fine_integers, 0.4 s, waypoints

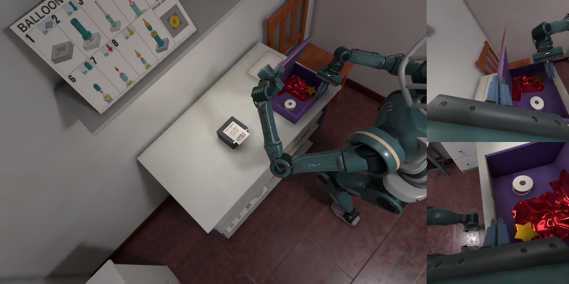R 435 16 58, -9 66 -75, 99 13 0, 3. L 550 189 305, 43 -82 -38, -77 -10 -64, 2. Base. Camera -14 743 1247, 45 -12 -88, -60 -78 -20
43479,1643,5758,-16585,-18994,-6336,267,54985,18886,30492,14905,-19738,16266,211,0,0,0

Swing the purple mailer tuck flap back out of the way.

43507,1637,5733,-16539,-19017,-6362,32,51213,18392,28364,11418,-22386,20892,39,6,-4,0
